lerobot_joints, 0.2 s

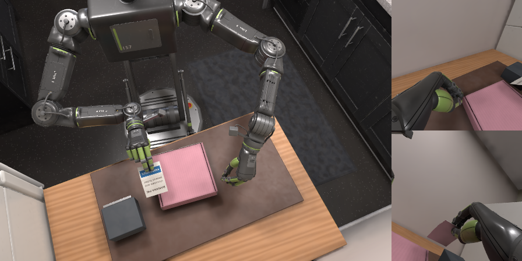R joints 65 29 -94 113 -40 -82 98, 558 -28 179, 90 9 -42, 42 4 91, 0, tips 15 41 124, 23 52 125, 6 53 125, -10 42 56, -22 41 51. L joints 75 51 -72 78 92 -46 33, 629 220 139, 0 -58 -81, -100 0 0, 0, tips 15 -42 124, 24 -51 126, 6 -50 125, -10 -41 61, -22 -40 55. Torso joints 420. Camera 882 89 1139, -41 6 -91, 18 98 -2
{"right_j1.pos": 64.9, "right_j2.pos": 28.7, "right_j3.pos": -93.6, "right_j4.pos": 112.9, "right_j5.pos": -39.7, "right_j6.pos": -82.2, "right_j7.pos": 97.6, "right_grip.pos": 0, "right_thumb_x.pos": 14.6, "right_thumb_y.pos": 41.3, "right_thumb_z.pos": 123.8, "right_index_x.pos": 23.4, "right_index_y.pos": 52.0, "right_index_z.pos": 125.2, "right_middle_x.pos": 5.7, "right_middle_y.pos": 53.1, "right_middle_z.pos": 125.0, "right_ring_x.pos": -10.3, "right_ring_y.pos": 41.8, "right_ring_z.pos": 56.2, "right_little_x.pos": -21.6, "right_little_y.pos": 41.0, "right_little_z.pos": 51.4, "left_j1.pos": 74.6, "left_j2.pos": 50.8, "left_j3.pos": -72.1, "left_j4.pos": 78.3, "left_j5.pos": 91.9, "left_j6.pos": -45.6, "left_j7.pos": 33.3, "left_grip.pos": 0, "left_thumb_x.pos": 15.1, "left_thumb_y.pos": -41.7, "left_thumb_z.pos": 124.2, "left_index_x.pos": 23.6, "left_index_y.pos": -50.7, "left_index_z.pos": 125.5, "left_middle_x.pos": 6.3, "left_middle_y.pos": -50.4, "left_middle_z.pos": 125.2, "left_ring_x.pos": -9.7, "left_ring_y.pos": -41.5, "left_ring_z.pos": 61.1, "left_little_x.pos": -21.5, "left_little_y.pos": -39.8, "left_little_z.pos": 55.2, "t1.pos": 419.6}

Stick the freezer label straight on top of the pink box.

{"right_j1.pos": 63.7, "right_j2.pos": 20.0, "right_j3.pos": -93.9, "right_j4.pos": 108.8, "right_j5.pos": -40.3, "right_j6.pos": -86.2, "right_j7.pos": 95.1, "right_grip.pos": 0, "right_thumb_x.pos": 15.9, "right_thumb_y.pos": 50.2, "right_thumb_z.pos": 120.6, "right_index_x.pos": 22.0, "right_index_y.pos": 46.1, "right_index_z.pos": 122.8, "right_middle_x.pos": 5.5, "right_middle_y.pos": 49.1, "right_middle_z.pos": 123.1, "right_ring_x.pos": -10.5, "right_ring_y.pos": 42.1, "right_ring_z.pos": 55.9, "right_little_x.pos": -21.2, "right_little_y.pos": 41.0, "right_little_z.pos": 51.4, "left_j1.pos": 74.5, "left_j2.pos": 50.8, "left_j3.pos": -72.1, "left_j4.pos": 78.3, "left_j5.pos": 91.9, "left_j6.pos": -45.5, "left_j7.pos": 33.3, "left_grip.pos": 0, "left_thumb_x.pos": 15.2, "left_thumb_y.pos": -45.0, "left_thumb_z.pos": 123.3, "left_index_x.pos": 23.3, "left_index_y.pos": -47.9, "left_index_z.pos": 124.9, "left_middle_x.pos": 6.2, "left_middle_y.pos": -48.5, "left_middle_z.pos": 124.3, "left_ring_x.pos": -9.8, "left_ring_y.pos": -41.3, "left_ring_z.pos": 61.5, "left_little_x.pos": -21.3, "left_little_y.pos": -39.8, "left_little_z.pos": 55.0, "t1.pos": 419.5}
